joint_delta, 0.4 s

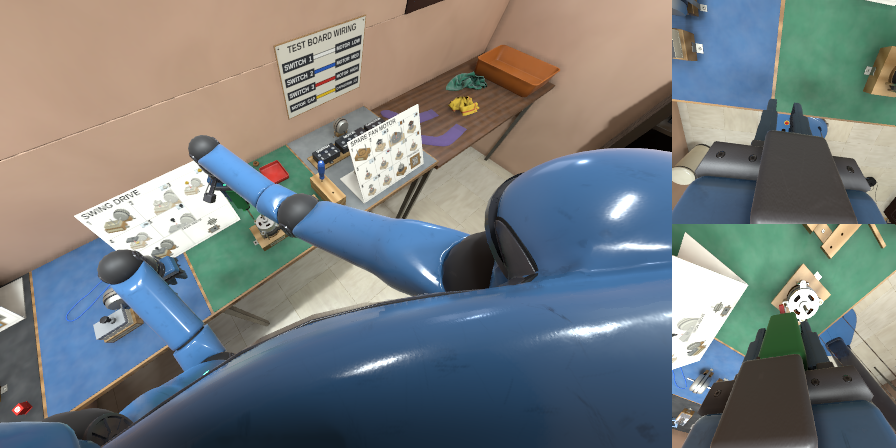R joints -31 55 43 -4 -96 54, 646 105 1106, 7 -3 -100, -40 -92 0, 46. L joints 21 5 116 2 -109 -8, 462 355 1048, 20 5 -98, 21 -98 0, 22. Torso joints 832. Base. Camera 92 -25 1740, 45 -19 -87, -39 -92 0

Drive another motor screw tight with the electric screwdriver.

R500495498500507500490 L500499501500500500500 B500500500
